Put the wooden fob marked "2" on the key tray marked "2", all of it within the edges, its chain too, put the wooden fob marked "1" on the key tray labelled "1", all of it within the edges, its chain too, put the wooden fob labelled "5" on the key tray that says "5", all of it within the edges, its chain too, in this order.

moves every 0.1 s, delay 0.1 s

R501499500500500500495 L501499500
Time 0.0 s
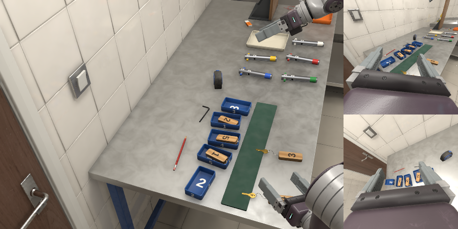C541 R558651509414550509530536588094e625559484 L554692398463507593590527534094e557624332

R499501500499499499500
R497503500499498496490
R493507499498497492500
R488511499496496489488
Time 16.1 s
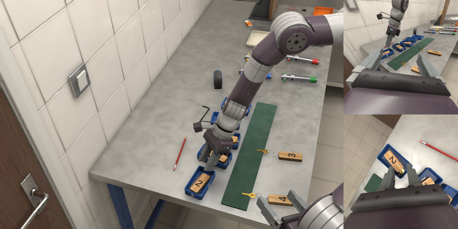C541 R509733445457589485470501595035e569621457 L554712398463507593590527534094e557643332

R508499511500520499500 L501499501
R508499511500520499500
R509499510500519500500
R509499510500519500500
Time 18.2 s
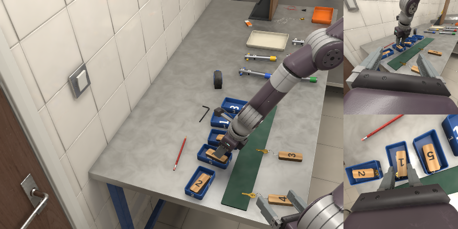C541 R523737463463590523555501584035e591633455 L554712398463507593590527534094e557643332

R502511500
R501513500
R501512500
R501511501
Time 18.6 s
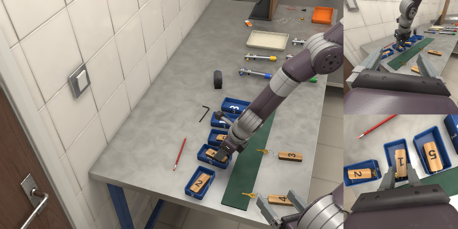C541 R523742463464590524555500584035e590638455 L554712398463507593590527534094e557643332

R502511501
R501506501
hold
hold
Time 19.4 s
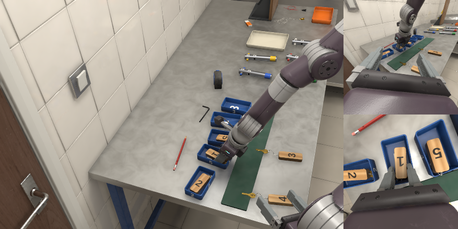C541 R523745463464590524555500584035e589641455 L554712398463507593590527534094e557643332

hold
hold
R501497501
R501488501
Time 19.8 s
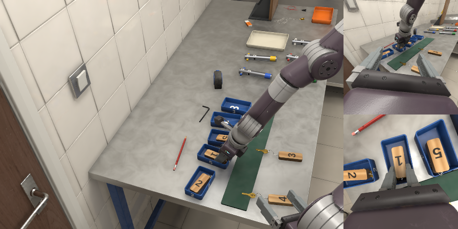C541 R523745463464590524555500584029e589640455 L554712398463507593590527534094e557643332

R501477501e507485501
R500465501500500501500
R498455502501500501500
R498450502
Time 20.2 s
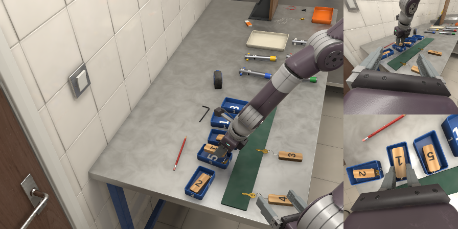C541 R523734463462589524555500584030e592634455 L554712398463507593590527534094e557643332

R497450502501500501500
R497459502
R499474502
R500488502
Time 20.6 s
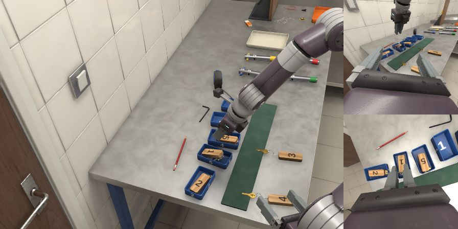C541 R521715463461588525554500584018e596619456 L554712398463507593590527534094e557643332

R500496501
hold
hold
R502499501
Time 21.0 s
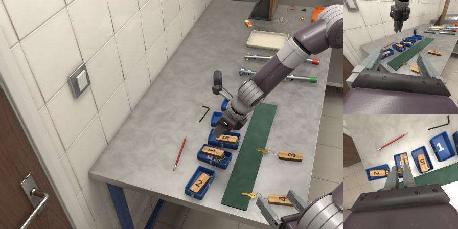C541 R521714463461589525555500584018e596617456 L554712398463507593590527534094e557643332

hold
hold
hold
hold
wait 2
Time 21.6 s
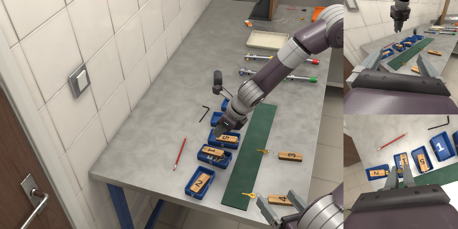C541 R521714464461589525555500584018e596617456 L554712398463507593590527534094e557643332

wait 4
R499508503499499500500
R496518506499498499497
R493529508499498498500
R490536510498497498500
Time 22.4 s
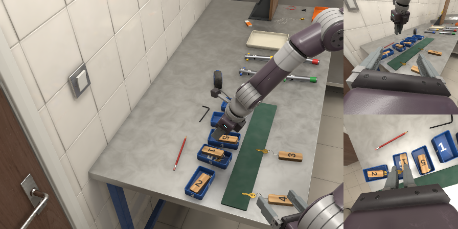C541 R519721465463590524553500585015e591622457 L554712398463507593590527534094e557643332

R490538511498497498500
R492535510499497499500
R495526506499498499500
R498516504
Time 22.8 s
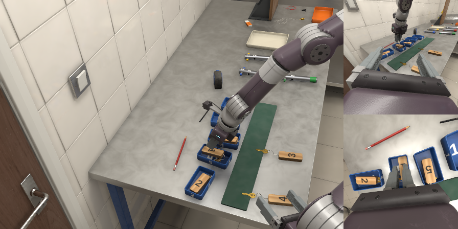C541 R515736469465592520550500587015e584633459 L554712398463507593590527534094e557643332

R500510502
R501509501
R500508500
R501507501
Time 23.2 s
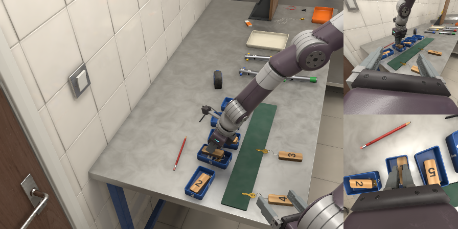C541 R515741469465592520550500587015e583637460 L554712398463507593590527534094e557643332

R501504501
hold
hold
hold
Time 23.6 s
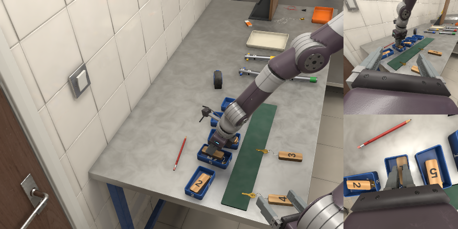C541 R515742469465591520550500587015e583638460 L554712398463507593590527534094e557643332

hold
R500499500
R500499499
R499500498
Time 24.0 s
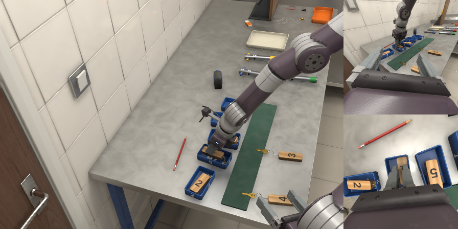C541 R515742469465591520550500587015e582638460 L554712398463507593590527534094e557643332

R499500497
R499500497
R499500497
R499500497
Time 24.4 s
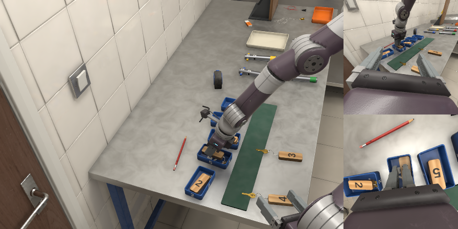C541 R514743468465591520550500587015e582639459 L554712398463507593590527534094e557643332

R499500497
R499500498
hold
hold
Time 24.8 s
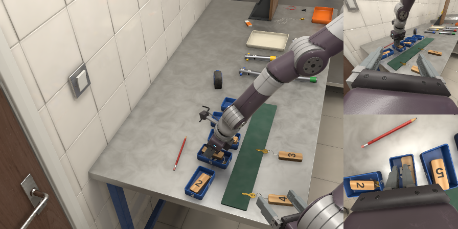C541 R513743467465592520550500587015e581640458 L554712398463507593590527534094e557643332

R502492500500499501500
R504486500500499501519
R508486501
R511489502
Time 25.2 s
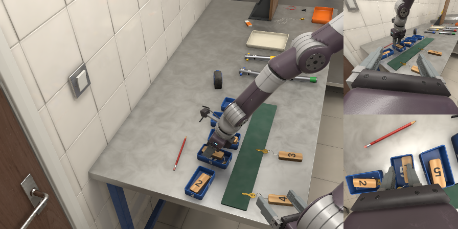C541 R514739466464591520549500587034e583636458 L554712398463507593590527534094e557643332

R508493501
hold
hold
R501500501
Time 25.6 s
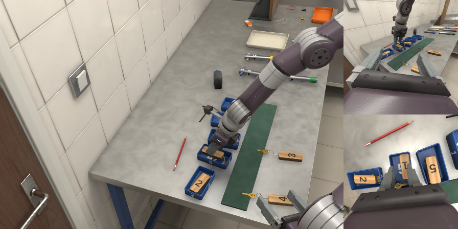C541 R516737466464591520549500587034e584634458 L554712398463507593590527534094e557643332

hold
hold
R500500504501500502489
R499502507501501503479
R499504508502501503500
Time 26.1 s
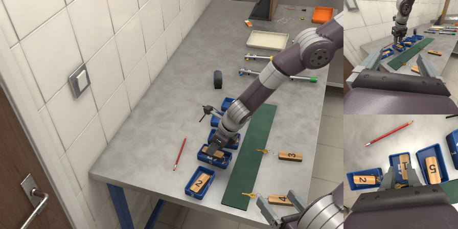C541 R516738467463590521549500587015e585635459 L554712398463507593590527534094e557643332

R499505507502500503500
R499506505
R501508502
R501507501
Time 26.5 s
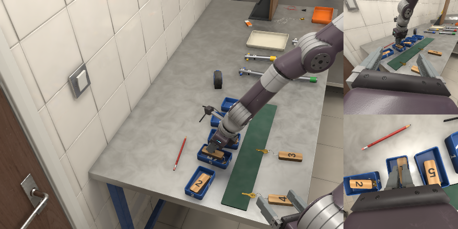C541 R515741470460589522549500587013e586639459 L554712398463507593590527534094e557643332

R501507501
R501504501
hold
hold
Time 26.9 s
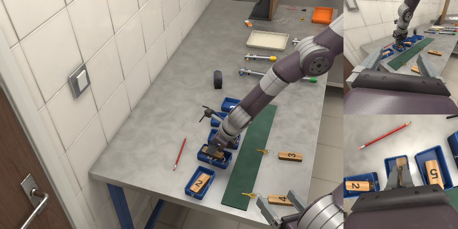C541 R515743470460589523549500587013e586641459 L554712398463507593590527534094e557643332

hold
hold
R501500499
R500500497
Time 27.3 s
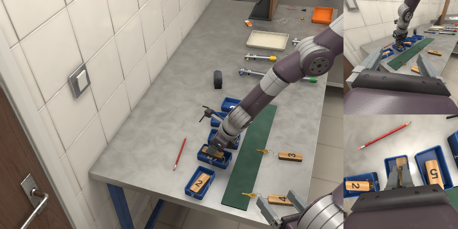C541 R515743470460589523549500587013e586641459 L554712398463507593590527534094e557643332

R499501496
R499501496
R499500496
R499500497
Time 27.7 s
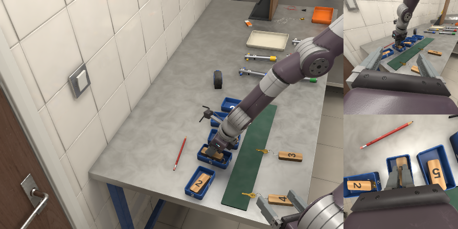C541 R514743468460589523549500587013e585641458 L554712398463507593590527534094e557643332

R499500497
R500500497
R500500498
hold
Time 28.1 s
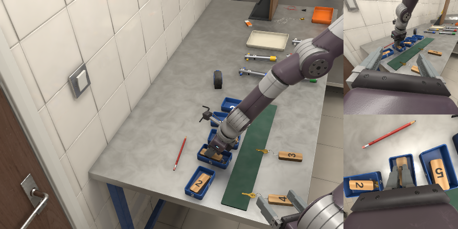C541 R513743467460589523549500587013e584641457 L554712398463507593590527534094e557643332

hold
hold
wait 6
R501493501500500501500
R502487501500500501521
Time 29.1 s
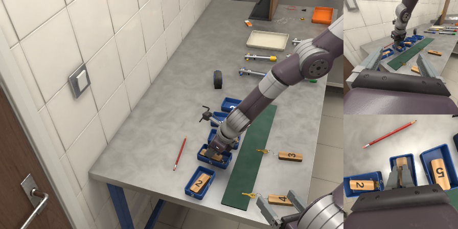C541 R513743466460589523549500587013e585641457 L554712398463507593590527534094e557643332

R506485501
R510489502500501500500
R508494502
R504497501
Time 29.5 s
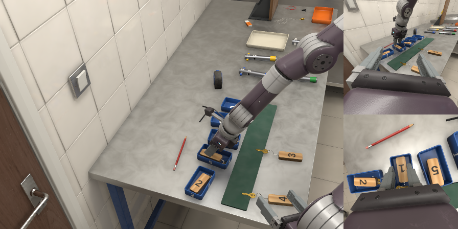C541 R516738467459588523550500587034e587636457 L554712398463507593590527534094e557643332

hold
hold
hold
hold
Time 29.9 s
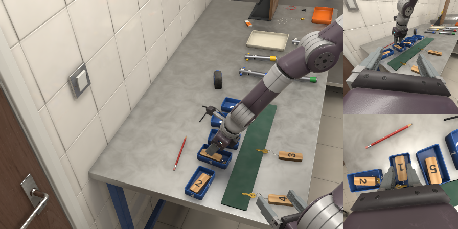C541 R516737467460589523550500587034e587636457 L554712398463507593590527534094e557643332

hold
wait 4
R501505500
R501510500500499500500
R501512500
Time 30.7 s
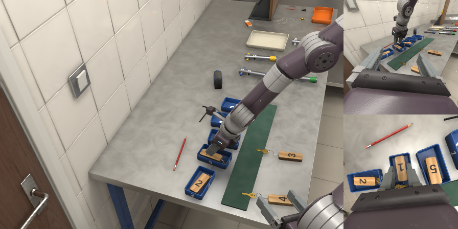C541 R516739467460589523550500587034e587638457 L554712398463507593590527534094e557643332

R501512500
R501512500
R501510501
R502506501
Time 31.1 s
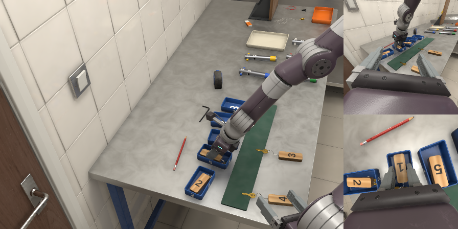C541 R516745466460589523549500587034e586643457 L554712398463507593590527534094e557643332

hold
hold
R501498500500500500484
hold
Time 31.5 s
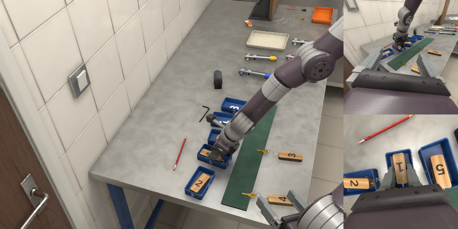C541 R516746466460589523549500587034e586643457 L554712398463507593590527534094e557643332

R501499501
hold
R501497501
R501488501
R501477501
